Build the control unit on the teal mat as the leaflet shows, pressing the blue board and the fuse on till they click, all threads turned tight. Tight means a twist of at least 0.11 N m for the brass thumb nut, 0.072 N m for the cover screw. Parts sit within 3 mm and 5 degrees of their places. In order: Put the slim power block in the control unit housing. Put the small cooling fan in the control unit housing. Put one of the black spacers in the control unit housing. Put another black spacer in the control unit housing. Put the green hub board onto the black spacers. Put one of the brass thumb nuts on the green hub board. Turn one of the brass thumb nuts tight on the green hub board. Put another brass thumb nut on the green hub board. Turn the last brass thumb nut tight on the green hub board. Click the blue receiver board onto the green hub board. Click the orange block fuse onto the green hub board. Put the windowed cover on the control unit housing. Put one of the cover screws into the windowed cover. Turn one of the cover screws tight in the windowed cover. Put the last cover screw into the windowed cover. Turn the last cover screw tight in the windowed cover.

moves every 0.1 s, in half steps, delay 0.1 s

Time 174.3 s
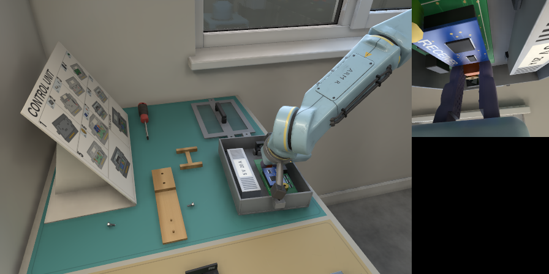C534 R538616387491585552401500484018e607530384

R500498500
hold
hold
R500498500500500500510
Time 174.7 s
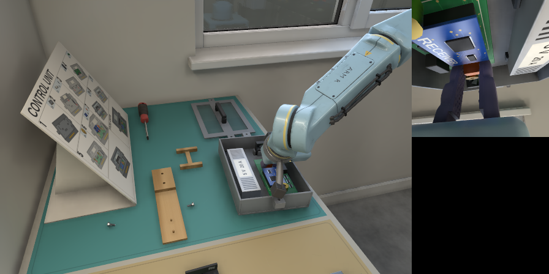C534 R538616387491586551401500484018e607530384

R500498500500500500506e500504503
Re500504503
hold
hold
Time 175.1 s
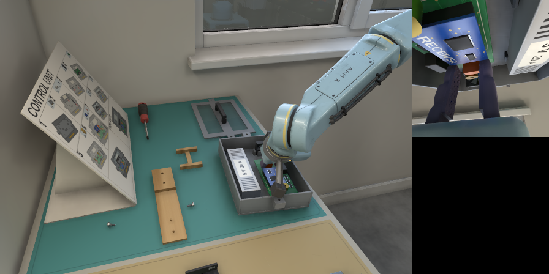C534 R538616387491586551401500484025e608530385

hold
R500500500
R500496500
R499478501500504500500
R499460507497510500500
R497462516491520498500e504484493
R496478526486532498500e497500497
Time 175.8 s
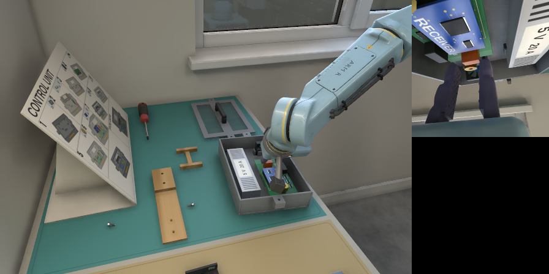C534 R538611388493586551401499487025e608527383

R492494530482542500500e492510500
R492498533479546503500e487516502
R492502536479548503500e488522505
R491502537479548505500
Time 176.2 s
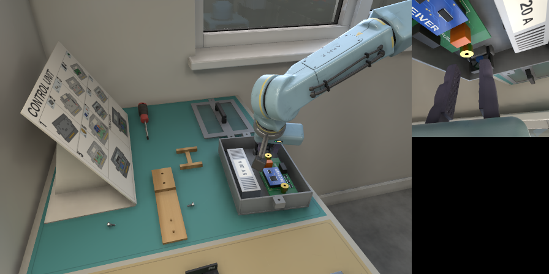C534 R537608393505591541401500512025e607528383

R489500536481548507500
R489500536482550508500
R488502535482548511500
R488502535484546512500
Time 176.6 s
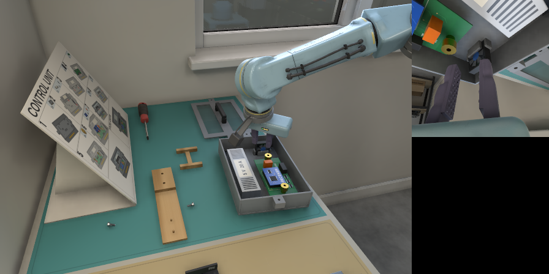C534 R534608401512596523412500547025e604533384

R488500538484548515500
R487500536485548516500
R487500536488548516500e505530518
R485500538488548516500e513536522
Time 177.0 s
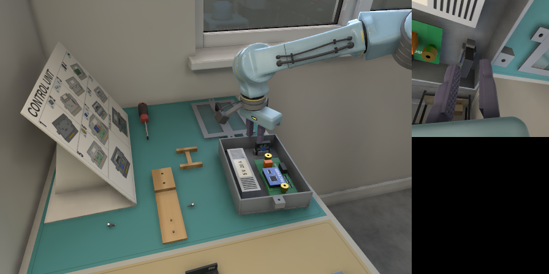C534 R531608410507600506438500578025e604538386

R487500539490548518500e515534522
R484500539493548520500e518530522
R484500539494548522500e518522519
R485500541496548520500e516512512
